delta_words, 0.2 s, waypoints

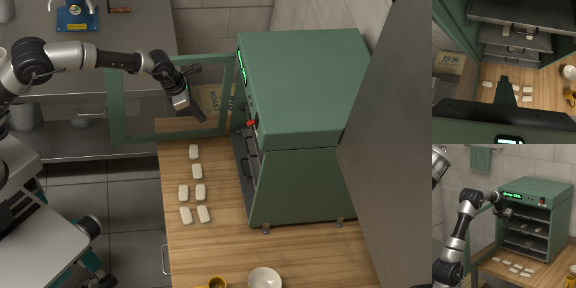R 64 1386 1237, 49 87 7, 14 0 -99, 0. Camera 1500, 6 77 63, 100 -8 0

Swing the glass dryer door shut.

R left 40 up 51 away 27 tipnear 1 tipleft 4 open 1
